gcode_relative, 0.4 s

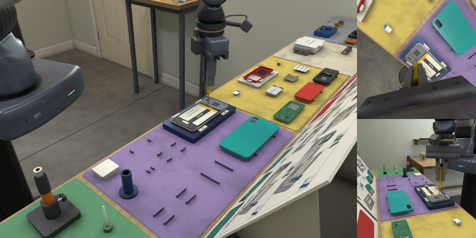R 507 232 99, 0 0 -100, 66 -75 0, 11. Base. Camera 713 -456 449, -33 77 -55, 92 38 -1

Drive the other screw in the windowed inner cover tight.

G91 G1 X-0.8 Y8.1 Z7.9 A0.0 B0.0 C3.6 S0.2
